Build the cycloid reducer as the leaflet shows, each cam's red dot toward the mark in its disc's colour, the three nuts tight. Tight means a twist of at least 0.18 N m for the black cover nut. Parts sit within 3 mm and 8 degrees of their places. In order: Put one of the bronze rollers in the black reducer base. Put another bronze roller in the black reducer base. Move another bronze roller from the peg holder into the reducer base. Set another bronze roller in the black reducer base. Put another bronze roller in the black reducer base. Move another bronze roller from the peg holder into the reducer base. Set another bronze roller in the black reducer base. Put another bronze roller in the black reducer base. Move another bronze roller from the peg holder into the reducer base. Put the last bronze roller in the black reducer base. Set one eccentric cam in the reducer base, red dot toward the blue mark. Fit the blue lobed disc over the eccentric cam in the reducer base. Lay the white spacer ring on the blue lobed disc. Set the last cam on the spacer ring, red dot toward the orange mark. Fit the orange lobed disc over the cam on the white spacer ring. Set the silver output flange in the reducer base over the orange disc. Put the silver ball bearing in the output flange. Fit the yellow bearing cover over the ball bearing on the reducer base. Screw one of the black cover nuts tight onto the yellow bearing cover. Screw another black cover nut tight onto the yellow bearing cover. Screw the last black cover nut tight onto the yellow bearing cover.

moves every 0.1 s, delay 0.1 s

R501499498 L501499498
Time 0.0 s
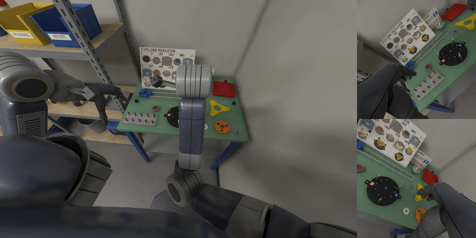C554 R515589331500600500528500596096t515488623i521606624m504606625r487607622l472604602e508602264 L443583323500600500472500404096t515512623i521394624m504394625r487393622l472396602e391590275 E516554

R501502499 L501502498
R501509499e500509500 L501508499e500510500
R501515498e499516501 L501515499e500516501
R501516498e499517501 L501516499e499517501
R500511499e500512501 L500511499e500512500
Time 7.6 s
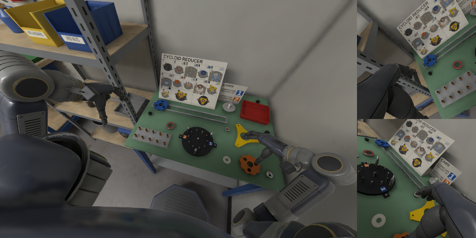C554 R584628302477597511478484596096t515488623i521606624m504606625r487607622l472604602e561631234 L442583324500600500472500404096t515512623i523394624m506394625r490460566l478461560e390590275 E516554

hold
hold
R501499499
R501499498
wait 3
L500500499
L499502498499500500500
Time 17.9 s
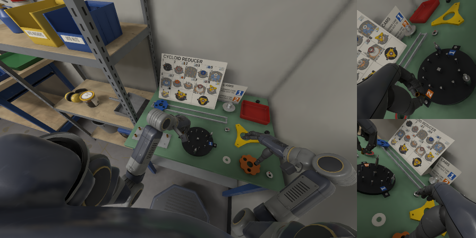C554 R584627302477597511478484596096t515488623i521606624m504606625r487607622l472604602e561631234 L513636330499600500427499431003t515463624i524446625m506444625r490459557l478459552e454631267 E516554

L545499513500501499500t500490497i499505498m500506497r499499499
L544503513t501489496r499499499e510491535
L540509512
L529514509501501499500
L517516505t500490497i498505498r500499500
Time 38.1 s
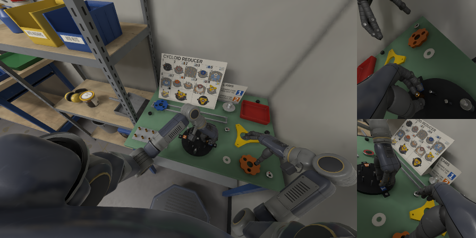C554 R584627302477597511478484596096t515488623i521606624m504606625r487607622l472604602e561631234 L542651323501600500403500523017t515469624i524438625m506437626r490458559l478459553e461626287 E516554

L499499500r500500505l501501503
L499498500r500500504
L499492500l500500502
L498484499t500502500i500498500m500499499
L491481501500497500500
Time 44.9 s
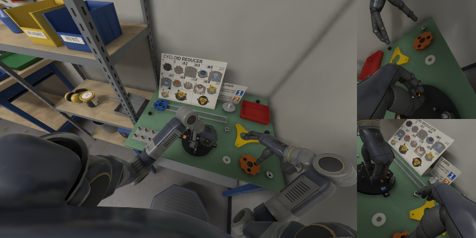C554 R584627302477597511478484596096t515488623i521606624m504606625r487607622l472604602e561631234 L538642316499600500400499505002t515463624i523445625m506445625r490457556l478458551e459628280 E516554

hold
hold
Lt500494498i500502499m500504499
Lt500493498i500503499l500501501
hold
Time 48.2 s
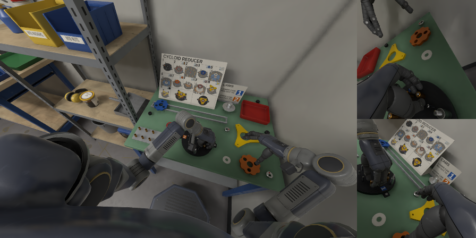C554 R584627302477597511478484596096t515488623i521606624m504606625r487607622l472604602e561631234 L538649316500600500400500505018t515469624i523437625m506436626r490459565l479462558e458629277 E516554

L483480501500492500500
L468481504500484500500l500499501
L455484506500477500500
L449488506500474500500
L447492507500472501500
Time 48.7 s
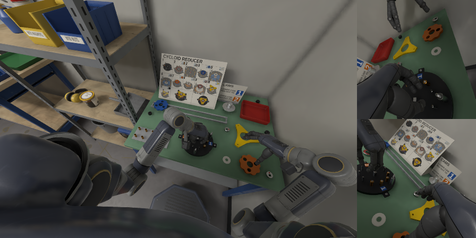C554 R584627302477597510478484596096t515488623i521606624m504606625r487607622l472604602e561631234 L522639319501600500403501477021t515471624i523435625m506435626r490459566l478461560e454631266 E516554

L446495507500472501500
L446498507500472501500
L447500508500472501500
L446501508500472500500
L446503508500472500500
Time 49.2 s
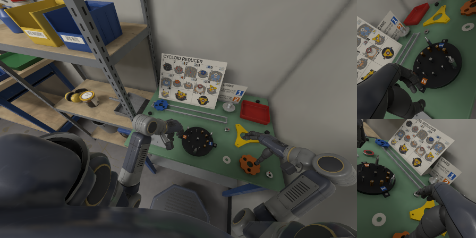C554 R584627302477597511478484596096t515488623i521606624m504606625r487607622l472604602e561631234 L493637323500600500428500430021t515471624i523435625m506435626r490459566l478461560e454631247 E516554

L447505507500472501500
L447508507500473501500
L450511507500474501500e513495485
L462514505500480501500
L476515503500487501500
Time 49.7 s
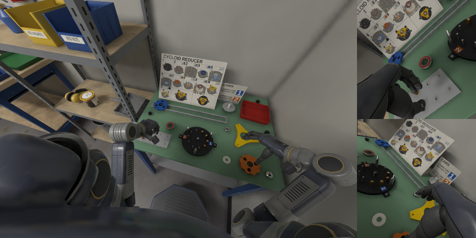C554 R584627302477597511478484596096t515488623i521606624m504606625r487607622l472604602e561631234 L465641328500600500472500404021t515471624i523435625m506435626r490459566l478461560e460628237 E516554

L488510501500494500500
hold
hold
hold
hold
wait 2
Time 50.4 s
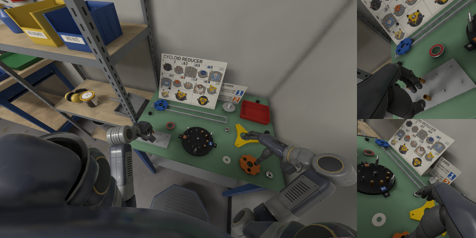C554 R584627302477597510478484596096t515488623i521606624m504606625r487607622l472604602e561631234 L460645328500600500479500402021t515471624i523435625m506435626r490459566l478461560e460628235 E516554

hold
L502505498
L504510497500500501500
L502511497
L500510498
L500509499
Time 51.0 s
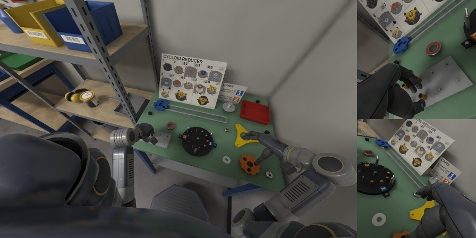C554 R584627302477597511478484596096t515488623i521606624m504606625r487607622l472604602e561631234 L461649328499600500479499402021t515471624i523435625m506435626r490459566l478461560e461627232 E516554

L500508499
L500505499
hold
hold
Lt500496500i500503500m500505499
Li500504500m500506500
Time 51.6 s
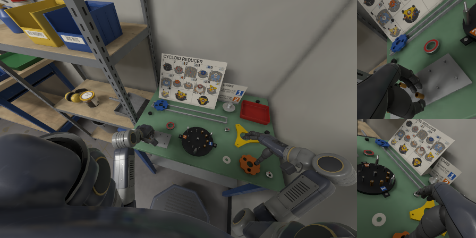C554 R584627302477597511478484596096t515488623i521606624m504606625r487607622l472604602e561631234 L462652327499600500479500402019t515470624i523436625m506437625r490459566l478461560e461626231 E516554

L499500499t500496500i500504500
Lt500496500i500504500m500505500
Li500504500
Lt500496500i500504500
Lt500499499i500500499
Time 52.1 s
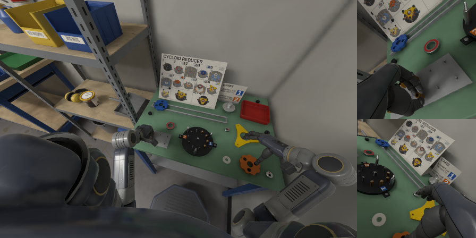C554 R584627302477597511478484596096t515488623i521606624m504606625r487607622l472604602e561631234 L461652327499600500479500402008t515465624i524442625m506443626r490459566l478461560e461626230 E516554

Lt500495498i500501499m500503498r500500498l501500498
L500498499t500495498m500504498r500500497
L500492499t500495499i500502500l501500497
L501485499m500504498r500500497
L507481498t500495499r500500497l500500498
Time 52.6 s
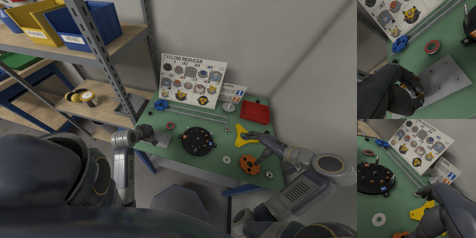C554 R584627302477597511478484596096t515488623i521606624m504606625r487607622l472604602e561631234 L461650327499600500479500402005t516463624i524444624m506443625r490460563l479461557e461626231 E516554

L516480496500499500500m500505498l500500498
L528480494t499494498i499501499r500500497l500500498
L539480491500499500500i499502499m500506498l500499498
L545483490500498500500t499492497r499499497l500499498
L546486490t499491497i500502500m499507497l500499498
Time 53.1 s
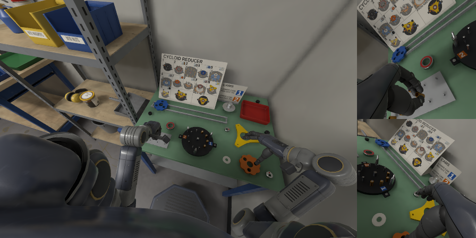C554 R584627302477597511478484596096t515488623i521606624m504606625r487607622l472604602e561631234 L479638324499600500482500402004t516463624i523445624m507443626r490459558l479460553e455628236 E516554

L547489489500499499500t499490497i500503500m499508497l500499498
L547491489500499499500i500503499r500499499
L547493490500498500500m500508496l500499499
L547495490
L548498489499499499500r500499499
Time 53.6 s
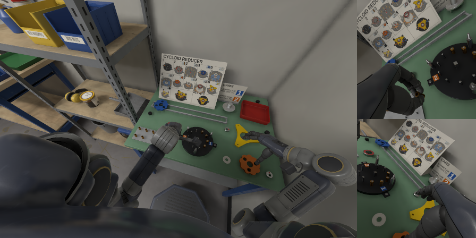C554 R584627302477597511478484596096t515488623i521606624m504606625r487607622l472604602e561631234 L505634319499600501484500401003t516462624i523445624m506444625r490458557l478458551e451632258 E516554

L548502489499498499500
L546507489
L543513490500499499500
L530519492
L516520495
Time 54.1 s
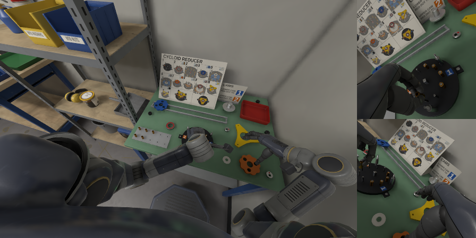C554 R584628302477597510478484596096t515488623i521606624m504606625r487607622l472604602e561631234 L528639313499600500487500401003t516462624i523445624m506444625r490457556l478458551e459629276 E516554

L506513497
Lt497491497
L499500500500500500500
hold
hold
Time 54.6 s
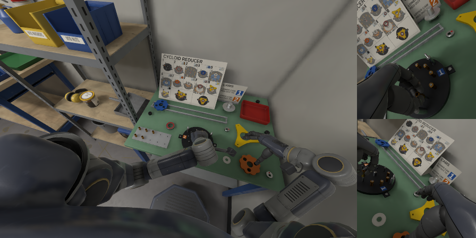C554 R584627302477597511478484596096t515488623i521606624m504606625r487607622l472604602e561631234 L530643313499600500487500401003t516462624i523446624m506444625r490457556l478458551e459630276 E516554

L499501500
L498502501500499499500
L498504501
L499506500
L500509499
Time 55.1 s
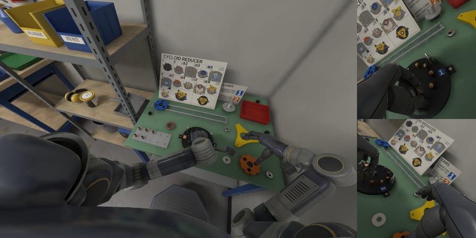C554 R584627302477597511478484596096t515488623i521606624m504606625r487607622l472604602e561631234 L530645314500600500488500401003t516462624i523446624m506444625r490457556l478458551e458630274 E516554

L499511498
L499512499500500500500
L499511499
L499506499
hold
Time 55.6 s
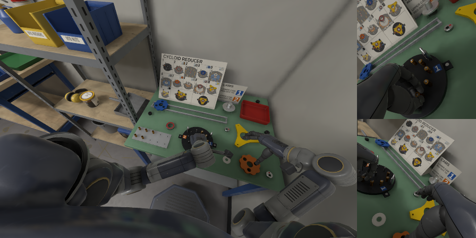C554 R584627302477597511478484596096t515488623i521606624m504606625r487607622l472604602e561631234 L530650313500600500488500401003t516463624i523446624m506444625r490457556l478458551e456631271 E516554

hold
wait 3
L499500500
hold
hold
Lt498493498i500501500m500505498
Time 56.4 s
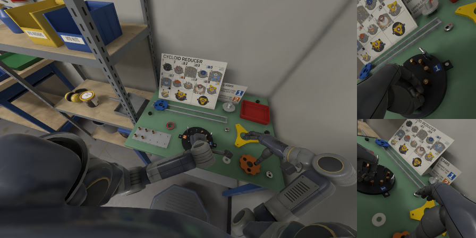C554 R584627302477597511478484596096t515488623i521606624m504606625r487607622l472604602e561631234 L530650313500600500487500401003t516463624i523446624m506444625r490457556l478458551e456631271 E516554

Lt499498499m500502499
Lt500501500i500499500m500499500
Lt500502500i500498500m500498500
Lt500503500i500496500m500497500
Lt500504500i500495500m500496500
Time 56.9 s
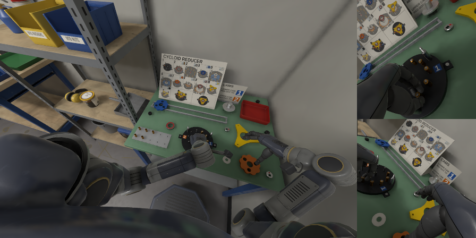C554 R584627302477597511478484596096t515488623i521606624m504606625r487607622l472604602e561631234 L530650313500600500488500401007t516465624i524444624m506442625r490457556l478458551e456631271 E516554

Lt500503500i500497500m500496500
Li500497501m500496500r500502503l500500503
L499498499t500501500i500497501r500502506l501502505
L499493499l501503504
L499486499t499503500i500497500m500498500l501502504
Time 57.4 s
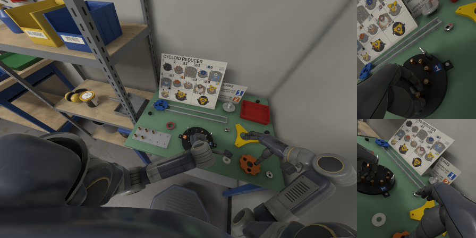C554 R584627302477597511478484596096t515488623i521606624m504606625r487607622l472604602e561631234 L530650313500600500488500401016t516469624i524438625m506437625r490460560l478460555e457631271 E516554

L498478500r500500502
L496472501r500500502e508495519
L489464503r500500502l500500502e507494521
L480459507500501500500r500500502
L471463511500502500500r500500502
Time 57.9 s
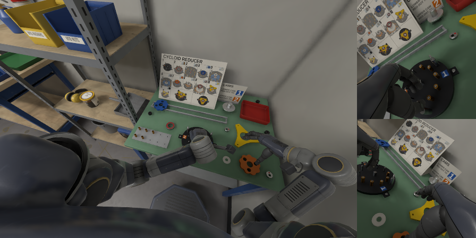C554 R584628302477597511478484596096t515488623i521606624m504606625r487607622l472604602e561631234 L528637314500600500488500401021t515471624i524436625m506435625r490460564l479461558e459629278 E516554

L462472514500502501500
L456483516500502501500r500500501
L454493518500502500500
L453500518500502500500
L453505518500502500500
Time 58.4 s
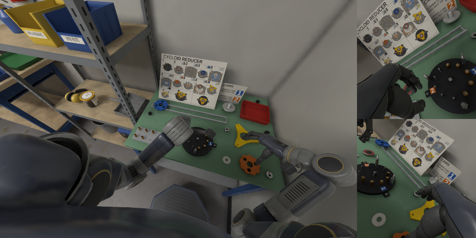C554 R584628302477597511478484596096t515488623i521606624m504606625r487607622l472604602e561631234 L505624324500600500483500401021t515471624i524436625m506435625r490460566l479461559e453631271 E516554

L454510518500502500500
L454514518500502501500
L455517517501502501500
L457520517501502500500
L459523516501502500500
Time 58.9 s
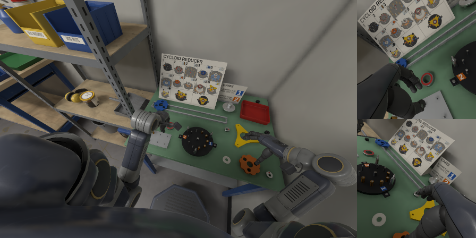C554 R584628302477597511478484596096t515488623i521606624m504606625r487607622l472604602e561631234 L482631333500600499480499402021t515471624i524436625m506435625r490460566l479461559e453632257 E516554

L461525515501502501500
L470525511
L481522506500501500500
L491513502
L497504500
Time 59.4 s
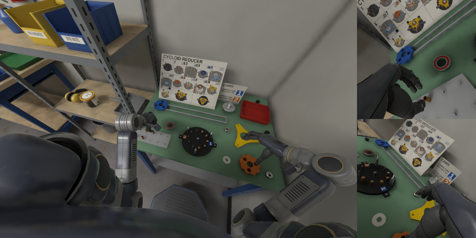C554 R584628302477597510478484596096t515488623i521606624m504606625r487607622l472604602e561631234 L464644340500600499476499403021t515471624i524436625m506435625r490460566l479461559e457631249 E516554

hold
hold
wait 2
L501499499
hold
hold
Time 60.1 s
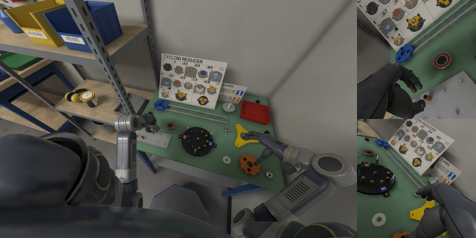C554 R584628302477597510478484596096t515488623i521606624m504606625r487607622l472604602e561631234 L464645340500600499476499403021t515471624i524436625m506435625r490460566l479461559e457631249 E516554

hold
L501506498
L502511496
L501512496501500500500
L500510498
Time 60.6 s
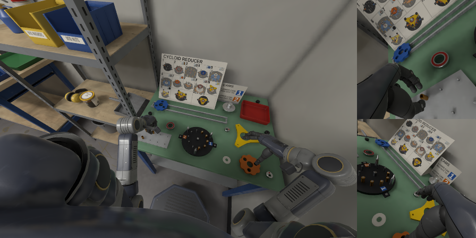C554 R584628302477597510478484596096t515488623i521606624m504606625r487607622l472604602e561631234 L465649339500600500476500403021t515471624i524436625m506435625r490460566l479461559e458631245 E516554

L499509499
L499508499
L500505500
hold
L500499499
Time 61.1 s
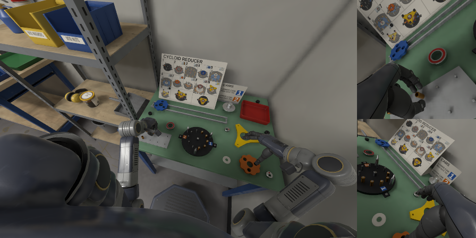C554 R584628302477597510478484596096t515488623i521606624m504606625r487607622l472604602e561631234 L465652339500600500476500403021t515471624i524436625m506435625r490460566l479461559e459630244 E516554

Lt500497500i500503500m500504500
Lt500496500m500505500
Lt500496500i500504500m500505500
Lt500496500i500504500m500505500
Lt500497500i500504500m500505500
Lt500496500i500504500
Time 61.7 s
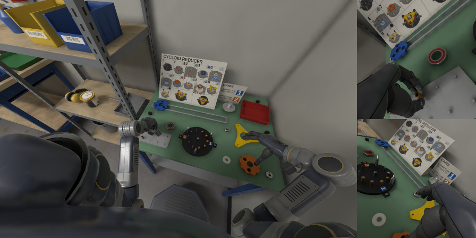C554 R584628302477597511478484596096t515488623i521606624m504606625r487607622l472604602e561631234 L465652339500600500476500403011t515467624i524440625m506441625r490460566l479461559e459630243 E516554

Lt500496500m500500499
Lt500497499i499500500m500502499
Lt500494498i499501499m500505498r500500497l500500498
Lt500494498l501500497
L499498499t500493498i500503499m499507498r500500497
